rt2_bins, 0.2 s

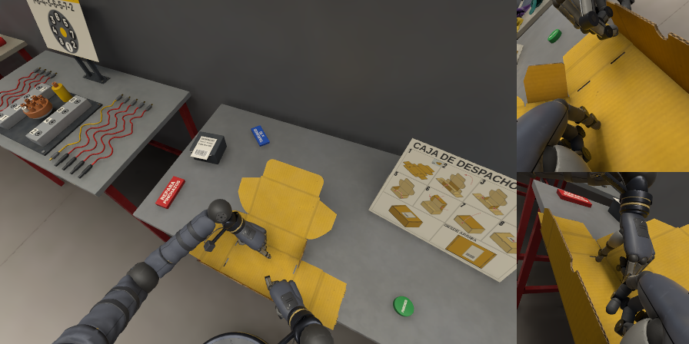R 400 -38 856, 0 27 -96, 64 74 21, 26, tips 16 18 107, 16 75 108, 6 44 74, -10 40 66, -21 39 60. L 515 86 814, 1 -1 -100, 1 100 -1, 69, tips 16 11 123, 16 -101 125, 6 -43 74, -10 -40 66, -21 -39 60. Base. Camera 315 -111 1702, 46 31 -83, 45 -89 -8

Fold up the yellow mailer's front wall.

0 116 125 128 149 129 154 186 129 128 127 128 128 128 128 128 128 128 128 128 128 128 128 128 128 128 128 128 128 112 128 128 128 128 128 128 128 128 128 128 128 128 128 128 128 128 128 128
